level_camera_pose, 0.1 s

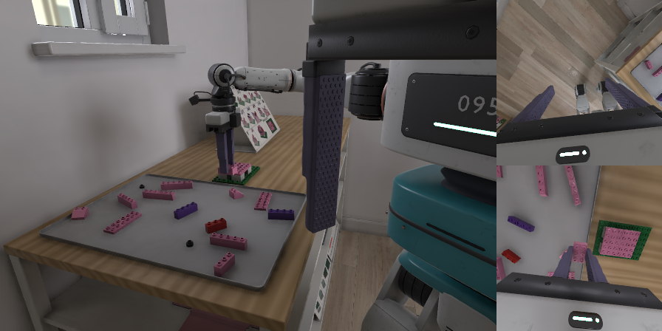R -73 308 851, 0 100 0, 37 0 93, 31. L 88 123 159, 0 100 0, -48 0 88, 128. Base. Camera 386, -1 34 94, 100 3 0
R482577463500600500537500593031 L522531290500600500452500588128 B500500500

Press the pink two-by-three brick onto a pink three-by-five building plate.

R483577475500600501537499593021
